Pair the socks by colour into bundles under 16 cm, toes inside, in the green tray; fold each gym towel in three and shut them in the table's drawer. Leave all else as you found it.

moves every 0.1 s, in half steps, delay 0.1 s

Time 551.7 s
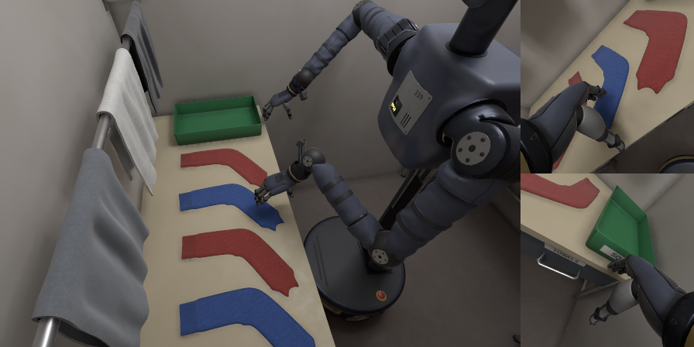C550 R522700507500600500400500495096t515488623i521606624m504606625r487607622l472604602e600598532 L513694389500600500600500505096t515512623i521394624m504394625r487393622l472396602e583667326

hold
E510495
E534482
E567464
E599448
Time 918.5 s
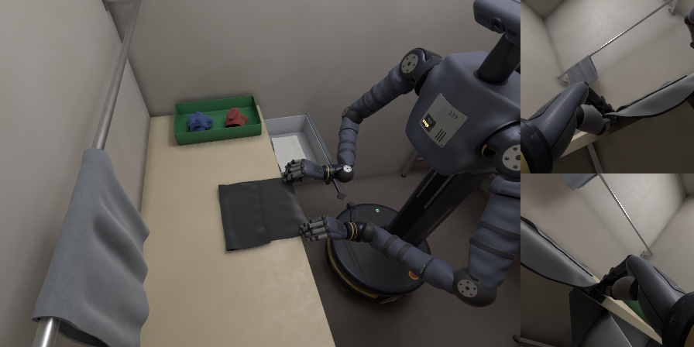C550 R528704416415553505447416490000t515541626i522556627m503554627r487550622l472567609e604688493 L537704362408540497539592508002t515467625i521451625m504450626r488452621l472447609e635676305

Rt501524492i499485495m501493496l500487500 Lt504467486i498517492m501507495
Rt503537484i498478491m501490494l500485500 Lt505461481i497521490m501509495
Rt505543478i498475489m501487493
Rm502488493
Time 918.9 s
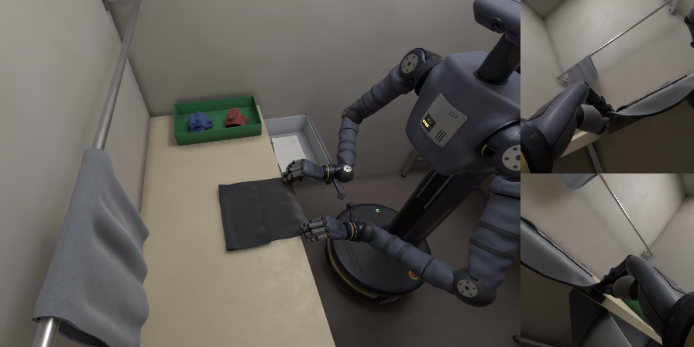C550 R527704416415553505447416490000t516543626i523556627m503553626r487547622l471554610e604688493 L537704362408540497539592508000t515465625i521451625m505452624r488453621l473451609e635676306

Li497522489
Ri497474488
hold
Lm499509496
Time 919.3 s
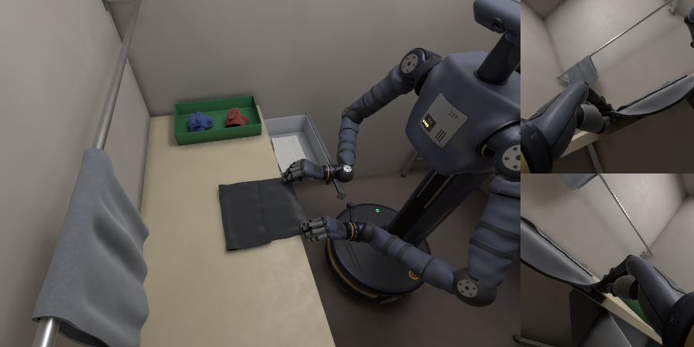C550 R527704416415553505447416490000t517545625i522556627m504552626r487547622l472549609e604688493 L537704362408540497539592508000t516464625i522450626m506452624r488453621l473451609e635676306

R502500500 L504500501500500498500
R508500501 L508498501
R515498505499498504500 L514496503500502498500t504462481m499509495
R523496506497496506500e505496515 L522496504501502496500
R531494508497496507500e507496518 L530494504503502494500
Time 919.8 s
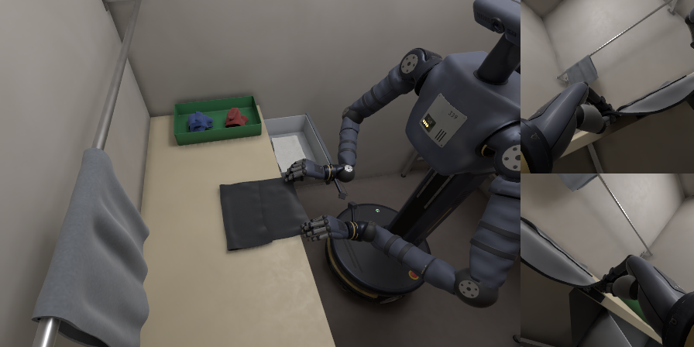C550 R529704416415552504448415489000t517545625i522556627m504552626r487547622l472549609e605688494 L539704362409541498541591508000t516464625i522450626m506453625r488453621l473451609e636676305

R535494509497496507500 L534492504503502494500
R537494509495496507500 L537492507501500494500
R539494509497498506500 L537492507501500494500
R539494507499498504500 L537492507
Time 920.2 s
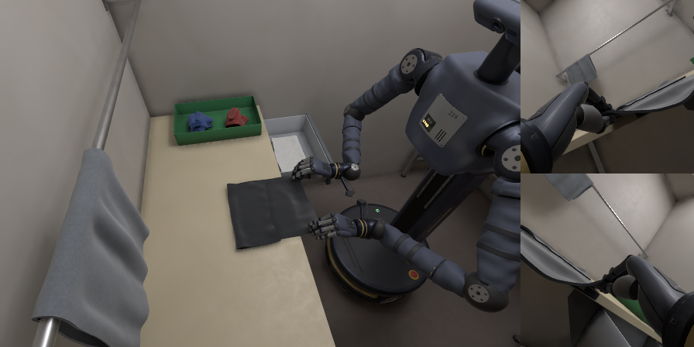C550 R537702418412548500453412491000t517545625i523557627m504552626r487547622l472549609e608687499 L546703363411545499545589509000t516464625i522450626m505453625r488453621l473451609e640675302

R537494507 L535494507e514494490
R537494507 L535494507e512496492
R537496507 L537494507e515498495
R537492507 L535492507
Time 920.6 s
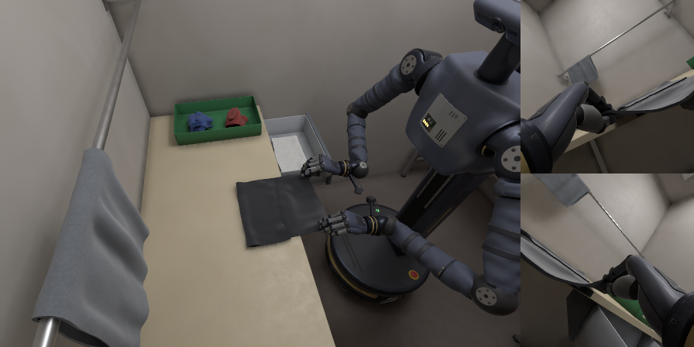C550 R545701420411546499454412490000t517545625i523557627m504552626r487547622l472549609e612688502 L554701365411546500546588509000t516464625i522450626m505453625r488453621l473451609e644674300

R535488507 L533488506
R522478504501502494500 L522480504501500494500
R502468500503502486500 L502468500503500486500
R490462498503500484500e483492505 L488462498503500484500
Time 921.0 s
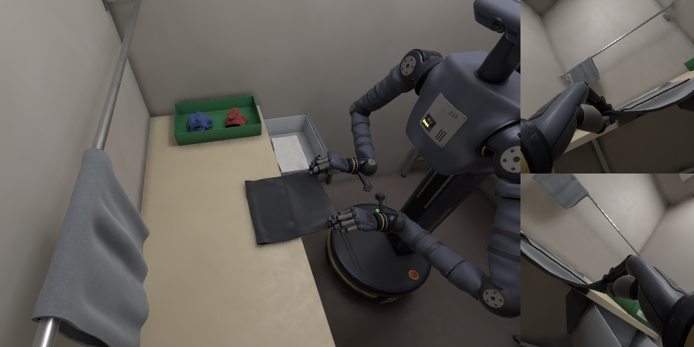C550 R552698421412548499452413490000t517545625i523556627m504552626r487547622l472549609e615688504 L561698366412548500548587509000t516464625i522450626m505453625r488453621l473451609e647673298

R484462497503498486500 L486462497503500484500
R482462497503500484500 L484462499503500484500
R480462496503500482500 L480462496503500484500
R476464496504500480500 L478464496504500480500
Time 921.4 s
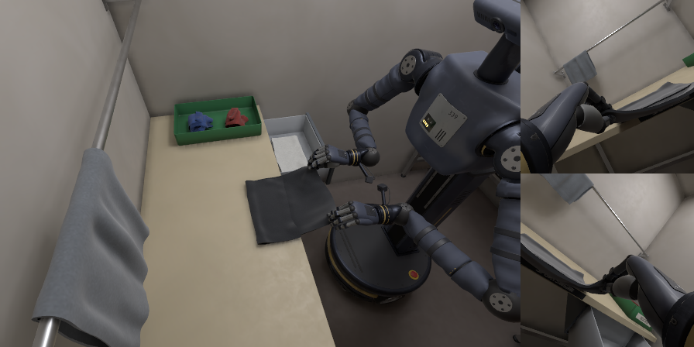C550 R549690420419558501442419488000t517545625i523556627m504552626r487547622l472549609e612686504 L559690366419558501558581512000t515464625i522450626m505453624r488453621l473451609e646669295

R472466495504500478500 L474466495504500478500e468474486
R469470494504500478500 L471470494504500478500
R467474494504500480500 L469476494504500478500
R469478494503500482500 L471478494504500480500
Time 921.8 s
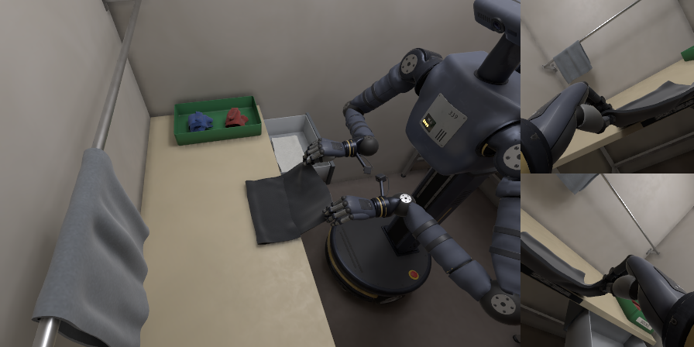C550 R544683419429571502430430486000t517545625i523557627m504553626r487547622l472549609e605686500 L553683365429570503570570514000t515464625i522450625m505453624r488453621l473451609e639664293

R472482495501500484500 L472482495503500484500
R478486496500500488500 L478486496502500488500
R484492497501500492500e479492490 L484492497501500492500
R492496499 L492496499501500496500
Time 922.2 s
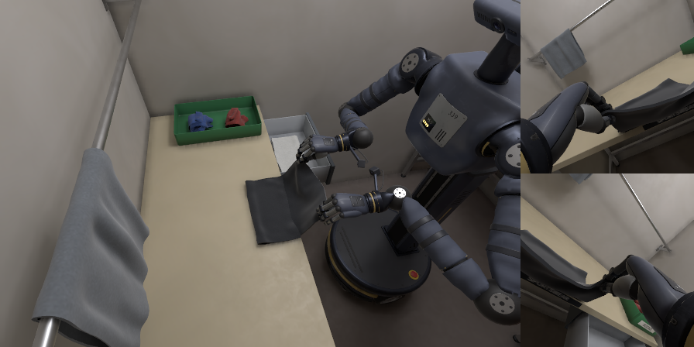C550 R538680418438579504422439485000t517545625i523557627m504553626r487547622l472549609e599685495 L548680364438578505578561515000t515464625i522450625m505453624r488453621l473451609e634661293

hold
hold
hold
hold
R496498499501500496500 L496500499500500498500
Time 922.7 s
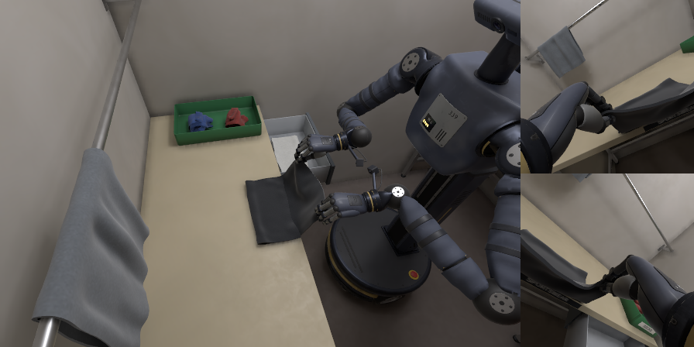C550 R537679418439579504421441485000t517545625i523557627m504553626r487547622l472549609e598684495 L547679364439579505579559516000t515464625i522450625m505453624r488453621l473451609e633660293

R490498498501500494500 L493498497501500494500
R480496496502500490500 L483496495502500490500
R472494495503500486500 L475494493503500486500
R466494496503500482500 L469494490504500480500
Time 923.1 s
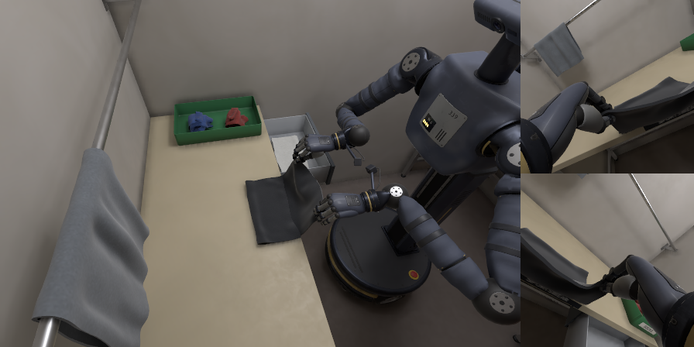C550 R535679417443582505418444484000t517545625i523557627m504553626r487547622l472549609e596683493 L545679363443582506581556516000t515464625i522450625m505453624r488453621l473451609e631659292

R462496495504500478500 L465494489504500478500
R461494493504500478500 L465494489504500478500e467472500
R461494493504500478500 L465496489504500478500
R461496493504500478500 L463498491504500478500
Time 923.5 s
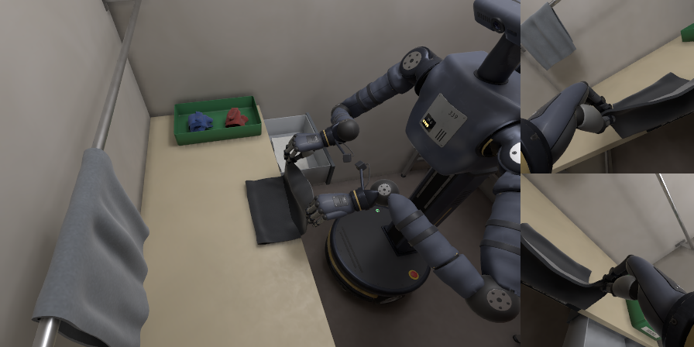C550 R527678416456590508411458483000t517545625i523557627m504553626r487547622l472549609e589680488 L538678361456590508589542518000t515464625i522451625m505454624r488453621l473451609e625654293

R461500493504500478500 L465498491504500478500
R462504495504500480500 L465502491504500480500
R465508493503500484500e475480483 L465508491505500485500
R465512493503500486500 L467512490505500487500
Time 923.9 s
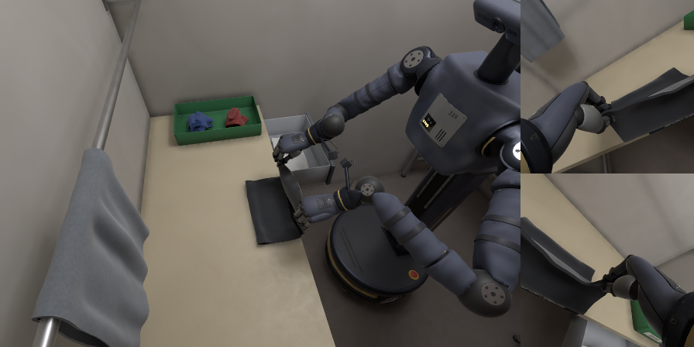C550 R519679415472595510405474482000t517545625i523557627m504553626r487547622l472549609e582676481 L530679359471595511595526519000t515464625i522451625m505454624r488453621l473451609e618650294

R464516495503500486500 L469516490503500486500
R467518494503500486500 L471518492503500486500
R469520494503500486500 L471520492503500484500
R468520496503500486500 L471522494503500486500
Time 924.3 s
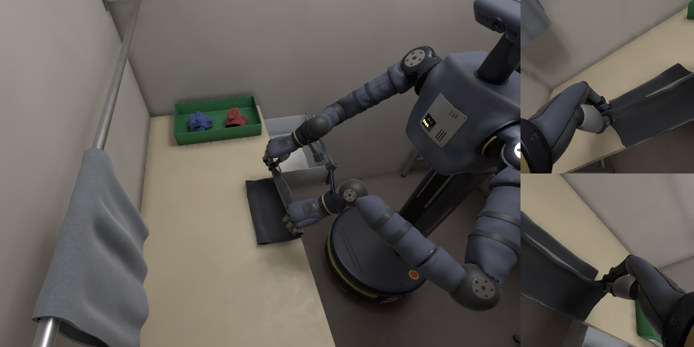C550 R512682413483598513403485481000t517545625i523557627m504553626r487547622l472549609e578673477 L524682357482597514597515519000t515465625i522451625m505454624r488453621l473451609e613649297

R470522496503500486500 L471522494502500488500
R471522494502500490500 L473522493500500488500
R472524495501500492500 L473524493502500490500e479494514
R474526497501500492500 L474526495501500492500
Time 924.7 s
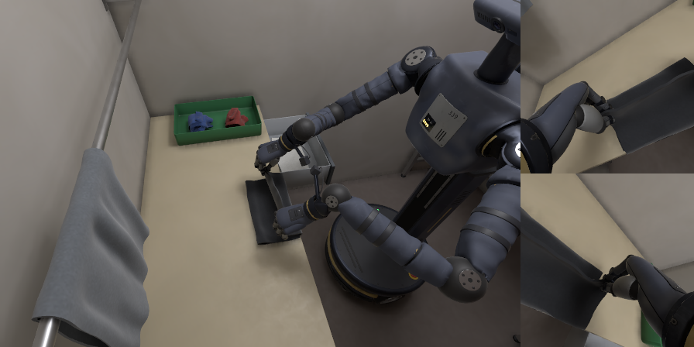C550 R505687412493599515402495481000t517546625i523557627m504553626r487547622l472549609e575670472 L518687356493598516598504519000t515465625i522451625m505454624r488453621l473451609e608649301

R474528495501500492500 L476526496501500494500
R476530496501500492500 L478528496501500494500
R478528496501500494500 L481530494501500492500
R480526496501500494500 L483528495501500492500
